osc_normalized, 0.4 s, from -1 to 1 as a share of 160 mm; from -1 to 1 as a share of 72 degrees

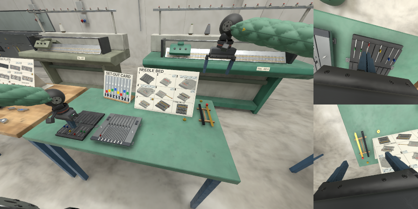R 802 -185 369, 0 0 -100, 0 100 0, 110. L 485 608 86, 1 0 -100, 0 100 0, 1. Base. Head 12 37. Camera 145 20 590, 78 16 -60, 20 -98 0

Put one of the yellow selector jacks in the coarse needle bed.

[0.007, 0.004, -0.004, 0.000, 0.000, 0.000, -1.00, 0.023, -0.589, -0.002, 0.006, -0.012, -0.001, 1.00, 0.000, 0.000, 0.000, 0.000, 0.000]
